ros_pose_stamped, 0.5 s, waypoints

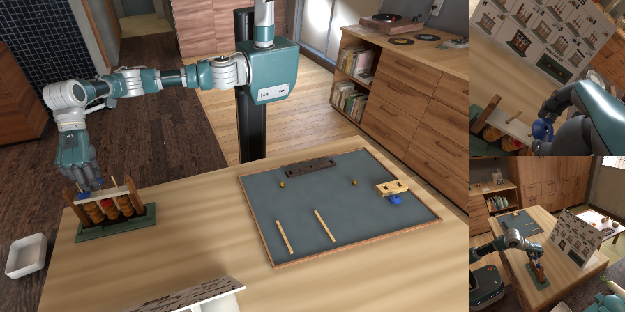R 391 -625 979, 2 0 -100, 100 -9 2, 29, tips 15 24 125, 24 67 126, 7 68 126, -10 41 64, -22 40 58. Base. Camera 977 -401 1444, -74 20 -64, 31 95 -6
pose: {position: {x: 0.3914, y: -0.6247, z: 0.9791}, orientation: {x: 0.738, y: 0.675, z: 0.007, w: 0.009}}
gripper: {position: 0.0285}
thumb: {thumb_x: 0.0149, thumb_y: 0.0240, thumb_z: 0.1248}
index: {index_x: 0.0242, index_y: 0.0671, index_z: 0.1257}
middle: {middle_x: 0.0067, middle_y: 0.0679, middle_z: 0.1259}
ring: {ring_x: -0.0098, ring_y: 0.0409, ring_z: 0.0643}
little: {little_x: -0.0215, little_y: 0.0395, little_z: 0.0581}
base: {forward: 0.0000, left: 0.0000, turn_left: 0.000}

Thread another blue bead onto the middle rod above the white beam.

pose: {position: {x: 0.3914, y: -0.6243, z: 0.9503}, orientation: {x: 0.737, y: 0.675, z: 0.008, w: 0.009}}
gripper: {position: 0.0259}
thumb: {thumb_x: 0.0150, thumb_y: 0.0259, thumb_z: 0.1246}
index: {index_x: 0.0236, index_y: 0.0666, index_z: 0.1256}
middle: {middle_x: 0.0066, middle_y: 0.0667, middle_z: 0.1256}
ring: {ring_x: -0.0098, ring_y: 0.0409, ring_z: 0.0638}
little: {little_x: -0.0213, little_y: 0.0395, little_z: 0.0582}
